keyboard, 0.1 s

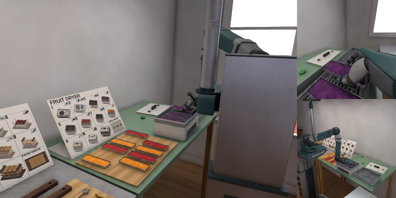R 240 424 1373, -62 69 38, 37 -16 91, 26, tips 15 18 124, 15 74 125, 6 45 63. Base. Camera 548, 1 26 97, 100 -2 0

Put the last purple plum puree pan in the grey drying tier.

> f5 x15
